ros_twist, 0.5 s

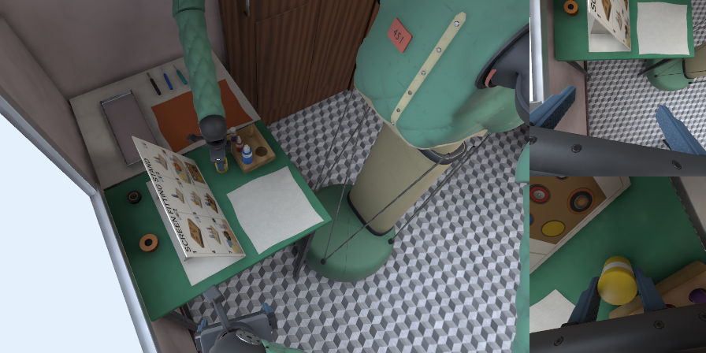R 527 -294 843, 0 0 -100, -41 -91 0, 45. L 714 245 1181, -10 -39 -91, -97 26 0, 110. Base. Camera 701 336 1880, -24 -42 -87, -87 49 0

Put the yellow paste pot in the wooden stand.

right_twist: {linear: {x: 0.001, y: -0.001, z: 0.101}, angular: {x: 0.00, y: 0.00, z: 0.00}}
right_gripper: {position: 0.035}
left_twist: {linear: {x: 0.000, y: 0.000, z: 0.000}, angular: {x: 0.00, y: 0.00, z: 0.00}}
left_gripper: {position: 0.110}
cmd_vel: {linear: {x: 0.000, y: 0.000}, angular: {z: 0.000}}
